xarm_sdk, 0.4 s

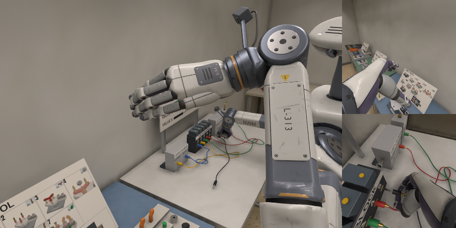R 629 -524 35, 45 25 -86, -6 -95 -30, 2, tips 18 34 106, 18 58 108, 7 45 63, -10 43 57, -22 42 52. L 342 433 615, 73 -16 -67, -41 -88 -24, 96, tips 15 12 123, 21 -106 124, 4 -106 125, -13 -107 122, -28 -104 102. Base. Camera 71 803 773, 52 -77 -37, -83 -56 -1
right.set_servo_cartesian([629.2, -524.2, 35.1, -160.4, -24.7, -12.0])
right.set_gripper_position(21)
right.move_thumb(18.3, 33.9, 106.2)
right.move_index(18.5, 57.8, 108.2)
right.move_middle(6.8, 44.7, 63.5)
right.move_ring(-10.0, 42.8, 56.8)
right.move_little(-22.2, 41.9, 51.6)
left.set_servo_cartesian([342.4, 433.3, 615.1, -160.0, -44.8, -39.5])
left.set_gripper_position(850)
left.move_thumb(15.0, 12.0, 123.1)
left.move_index(21.1, -105.6, 124.2)
left.move_middle(4.0, -106.2, 125.3)
left.move_ring(-12.6, -106.9, 121.5)
left.move_little(-28.2, -104.4, 102.2)
base.move(0.0, 0.0, 0.0)

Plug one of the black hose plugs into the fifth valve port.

right.set_servo_cartesian([639.8, -523.9, 35.0, -160.5, -24.6, -12.0])
right.set_gripper_position(0)
right.move_thumb(18.5, 38.4, 104.1)
right.move_index(19.2, 53.5, 106.1)
right.move_middle(6.8, 44.7, 63.0)
right.move_ring(-10.0, 42.9, 56.7)
right.move_little(-21.4, 41.6, 51.0)
left.set_servo_cartesian([342.7, 433.5, 615.0, -160.0, -44.8, -39.5])
